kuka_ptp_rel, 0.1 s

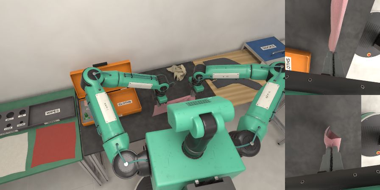R joints 114 48 -120 117 -80 73 -35, 512 -228 171, 0 -1 -100, -99 -15 0, 3. L joints 109 18 -111 112 102 -70 7, 476 8 167, 1 0 -100, -99 -15 -1, 2. Torso joints 619. Base. Camera -169 224 1142, 60 -10 -79, -17 -98 0

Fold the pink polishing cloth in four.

R: PTP_REL {A1 1.02, A2 1.49, A3 -0.18, A4 3.57, A5 -0.42, A6 0.31, A7 2.11}
R: GRIP(2.0)
L: PTP_REL {A1 0.77, A2 -0.38, A3 0.21, A4 2.57, A5 0.48, A6 0.33, A7 2.23}
L: GRIP(1.5)
SET_torso({t1 -1.2})
